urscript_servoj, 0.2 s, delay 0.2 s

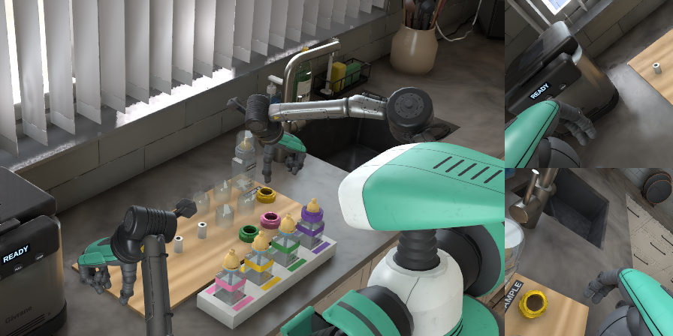R joints 133 29 -134 75 -81 101 -50, 569 -310 123, 0 0 -100, -17 -99 0, 63, tips 15 8 124, 24 86 125, 7 86 126, -10 41 66, -21 39 60. L joints 141 88 -101 122 88 -87 35, 427 336 222, -1 0 -100, -100 -1 1, 34, tips 15 -22 124, 23 -71 125, 6 -71 125, -10 -40 66, -22 -39 59. Torso joints 233. Base. Camera -411 1057 1131, 53 -68 -51, -76 -64 7
servoj([2.3209, 0.5078, -2.3430, 1.3093, -1.4221, 1.7572, -0.8798]) # right
rq_move(87) # right
set_thumb([0.015, 0.008, 0.124]) # right
set_index([0.024, 0.086, 0.125]) # right
set_middle([0.007, 0.086, 0.126]) # right
set_ring([-0.010, 0.041, 0.066]) # right
set_little([-0.021, 0.039, 0.060]) # right
servoj([2.4668, 1.5321, -1.7585, 2.1373, 1.5329, -1.5154, 0.6175]) # left
rq_move(165) # left
set_thumb([0.015, -0.022, 0.124]) # left
set_index([0.023, -0.071, 0.125]) # left
set_middle([0.006, -0.071, 0.125]) # left
set_ring([-0.010, -0.040, 0.066]) # left
set_little([-0.022, -0.039, 0.059]) # left
set_torso([0.233])
set_base([0.000, 0.000, 0.0000])

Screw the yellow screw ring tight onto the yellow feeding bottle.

servoj([2.1763, 0.7199, -2.1813, 1.4211, -1.8375, 1.4327, -1.3842]) # right
set_ring([-0.010, 0.041, 0.065]) # right
servoj([2.4691, 1.5309, -1.7562, 2.1336, 1.5354, -1.5179, 0.6149]) # left
set_little([-0.021, -0.039, 0.059]) # left
set_torso([0.232])
set_base([0.000, 0.000, 0.0002])
